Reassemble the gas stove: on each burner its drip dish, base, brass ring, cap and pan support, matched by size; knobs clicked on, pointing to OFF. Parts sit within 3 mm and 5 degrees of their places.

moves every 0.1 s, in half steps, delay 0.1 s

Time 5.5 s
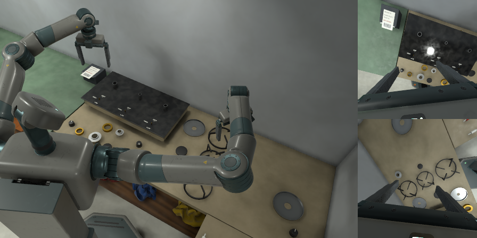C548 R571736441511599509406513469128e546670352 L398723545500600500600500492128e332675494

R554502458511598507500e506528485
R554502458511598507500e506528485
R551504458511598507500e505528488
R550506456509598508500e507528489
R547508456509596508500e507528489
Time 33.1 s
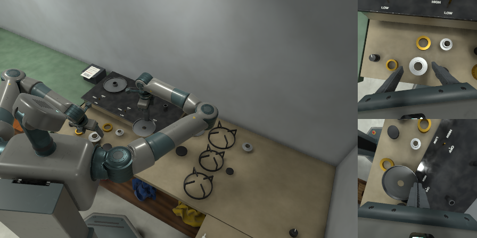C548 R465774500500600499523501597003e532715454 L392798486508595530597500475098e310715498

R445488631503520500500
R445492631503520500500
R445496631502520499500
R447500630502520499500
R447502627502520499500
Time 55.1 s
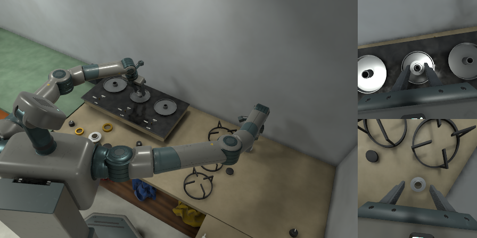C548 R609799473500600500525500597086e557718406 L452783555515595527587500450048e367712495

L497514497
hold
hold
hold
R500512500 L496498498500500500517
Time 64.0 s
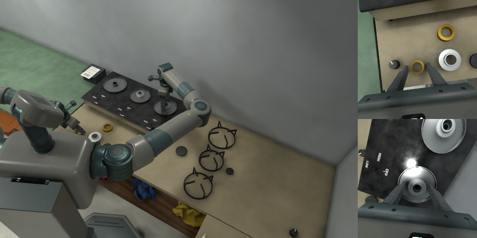C548 R491785531500600500526500597077e531719455 L367807498515595527587500450062e275721483

hold
hold
L499498498500500500460
L499498498500500500460
L499498498500500500460
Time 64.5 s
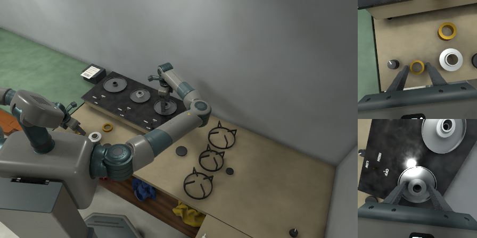C548 R491785531500600500526500597077e531719455 L367808498515595527587500450051e275722483

L499498498500500500490
L499498498500500500490
L499498498502500499490
hold
hold
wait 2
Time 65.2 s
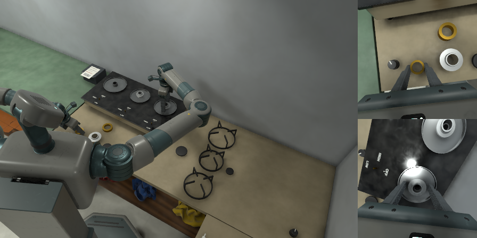C548 R491785531500600500526500597077e531719455 L367808498515595527587500450047e275722483

hold
R501478494 L506482501
R505458491 L514464507
R521438472 L536438522
R542434450 L556422537
R567442424 L578412550
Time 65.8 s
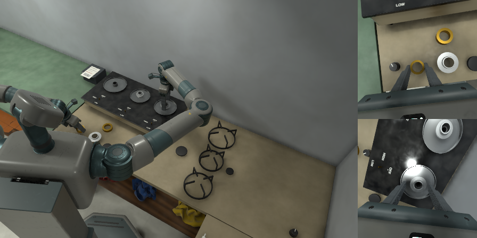C548 R493779529500600500526500597077e532717454 L370802500516595527587500450047e277719484

R582454408 L591410557
R592470395 L601414562500500500500
R595480392500500500496 L603420565
R596492390 L604430569
R596500390 L608436571
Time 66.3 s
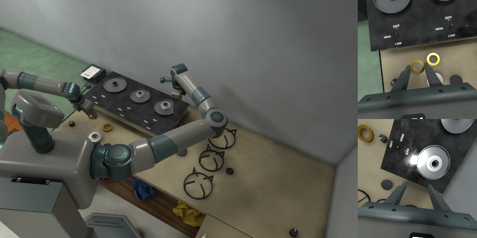C548 R511772510500600501526499597073e546713436 L389785512515595527587500450047e293708493

R596506390 L610446573
R594508391499500498496 L614452575
R594512391 L614460575
R594514391 L615468576
R596518390 L616476578
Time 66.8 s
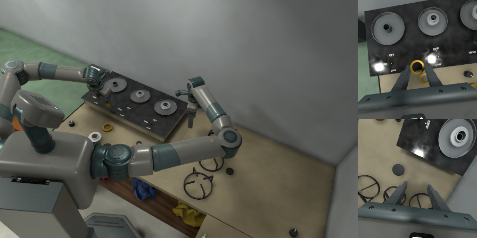C548 R533774486500600501526499597069e557712404 L415775529515595526587500450047e321702499

R594518391498500501497e516498381 L618484579
R594520391 L618494579e640508496
R594522391 L616502578e647518490
R594524391 L610504573
R594526391 L599508566
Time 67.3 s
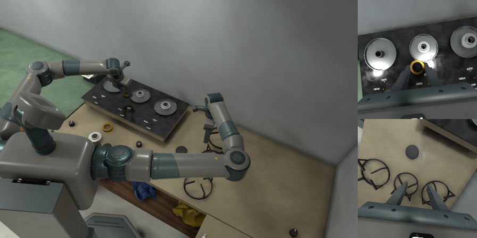C548 R552779464499600500526500597066e559710379 L440774546515595526587500450047e349704499

R593530392e492490403 L576510551
R589536395 L555510538
R588546399 L532506526
R583554403 L518502516
R570566416
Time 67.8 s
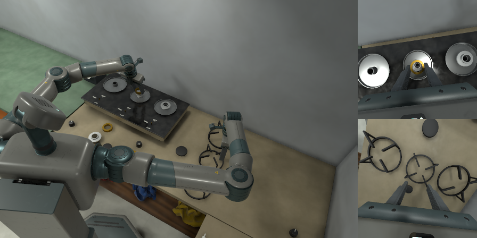C548 R571787443499600500526500597066e557708360 L452776554515595527587500450047e366708495

R556576433 L501500502
R535570458
R519558476
R507538489
R501524494
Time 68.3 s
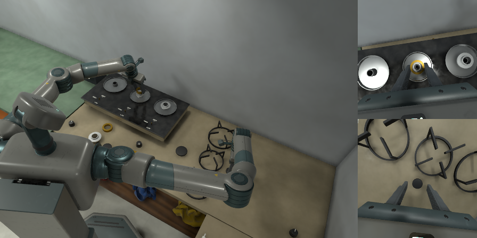C548 R579800434499600500526500597066e556707356 L452776554515595527587500450047e367708494

hold
hold
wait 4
R496496501
L496496498
hold
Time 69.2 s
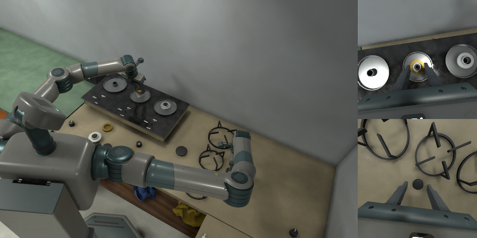C548 R579803434500600500526500597066e556707357 L452776554515595527587500450047e367708494

hold
hold
hold
L496506498
L493516498
L493524498
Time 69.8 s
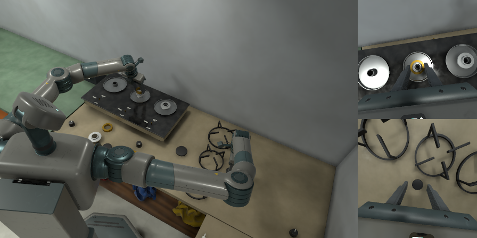C548 R579803435500600500526500597066e556707357 L452776554515595527587500450047e367708494

L496524498
L497518497
L497512497
hold
hold
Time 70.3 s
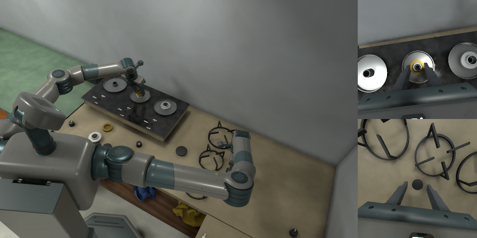C548 R579803435500600500526500597066e556707357 L452781554515595527587500450047e366711495

hold
R499506498 L497498497499500498517
R502516499e504514507
R502524499e503510513
R502524499502498499489e504510515 L499498498500500500500
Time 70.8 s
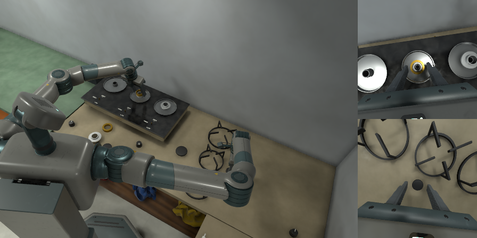C548 R579804435500600500526500597066e556707357 L452781554516595527587500450064e366711495

R497520497
R497512497
hold
hold
hold
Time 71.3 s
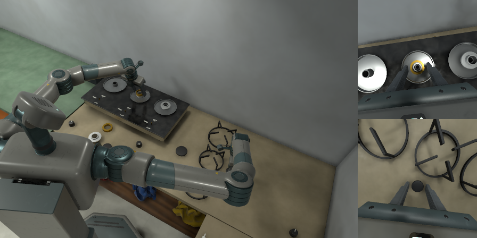C548 R580808434500600500525500597055e556708358 L452781554515595527587500450064e367711495

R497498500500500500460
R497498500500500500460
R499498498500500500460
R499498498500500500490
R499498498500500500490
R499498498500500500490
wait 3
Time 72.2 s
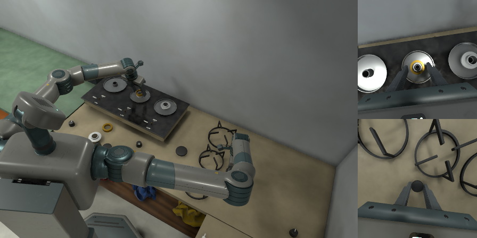C548 R580808435500600500525500597040e556708359 L452781554515595527587500450064e367711495

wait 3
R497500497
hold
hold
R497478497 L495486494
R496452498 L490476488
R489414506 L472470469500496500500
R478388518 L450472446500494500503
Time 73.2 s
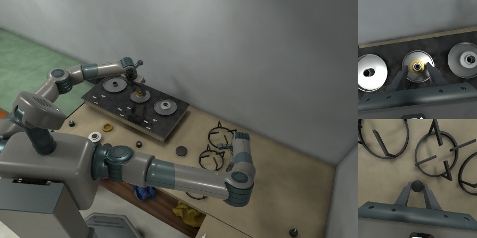C548 R580804435500600500525500597040e556708358 L451779554515595527587500451064e366710495

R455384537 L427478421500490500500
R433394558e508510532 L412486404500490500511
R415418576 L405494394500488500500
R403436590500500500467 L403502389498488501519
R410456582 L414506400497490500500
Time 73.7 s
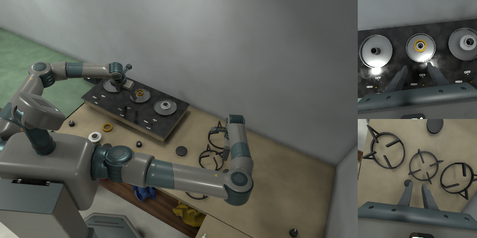C548 R569784445500600500525500597025e556708359 L436776537514595529590500457082e346704499

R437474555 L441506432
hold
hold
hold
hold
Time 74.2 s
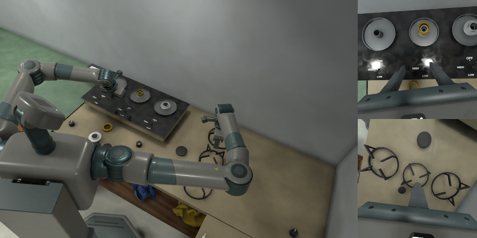C548 R559780454500600500525500597000e558709368 L427777527513595528592500460083e334702500

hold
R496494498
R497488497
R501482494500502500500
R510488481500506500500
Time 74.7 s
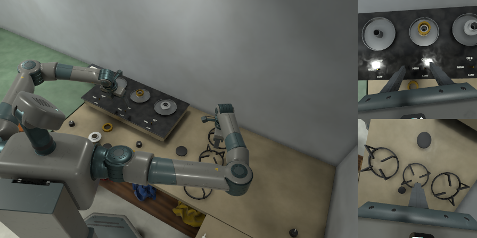C548 R559779454500600500525500597000e558709368 L427777527513595528592500460083e334703500

R521502462500512500510
R536522437500520500509
R549538415500526500540
R557556406500530500540
R556570407500530500540
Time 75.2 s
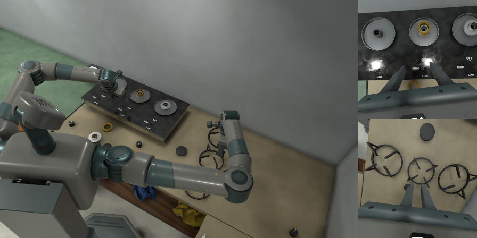C548 R566782443500600500536500593038e557707360 L427777527513595528592500460083e334703500

R545582426499524498518e489494462
R532584445499518498500e495500481
R517572468e499506496
R510556481
R502536490502502499500
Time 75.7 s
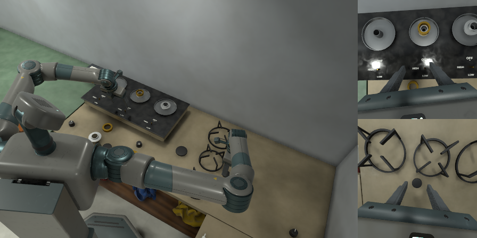C548 R574798431500600500549500587066e554706352 L427777527513595528592500460083e334703500

R499522496
hold
hold
hold
hold
R499508498
